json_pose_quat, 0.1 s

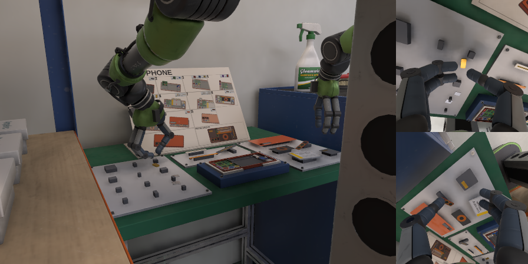R 298 -291 87, 0 0 -100, -87 50 0, 65, tips 0 -42 146, 12 40 147, -12 40 147. L 442 196 30, 2 -7 -100, 24 -97 7, 15, tips 0 16 129, 12 -15 130, -12 -15 131. Base. Camera -282 428 271, 87 -44 -23, -46 -89 -2
{"right": {"position": [0.298, -0.291, 0.087], "rotation": [0.001, -0.500, 0.866, 0.000], "gripper": 0.065, "thumb": [0.000, -0.042, 0.146], "index": [0.012, 0.040, 0.147], "middle": [-0.012, 0.040, 0.147]}, "left": {"position": [0.442, 0.196, 0.030], "rotation": [0.034, 0.992, 0.123, 0.004], "gripper": 0.015, "thumb": [0.000, 0.016, 0.129], "index": [0.012, -0.015, 0.130], "middle": [-0.012, -0.015, 0.131]}, "base": [0.000, 0.000, 0.000]}

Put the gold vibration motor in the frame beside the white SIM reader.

{"right": {"middle": [-0.012, 0.040, 0.146]}, "left": {"position": [0.442, 0.195, 0.022], "rotation": [0.034, 0.990, 0.140, 0.004], "index": [0.012, -0.015, 0.131]}}
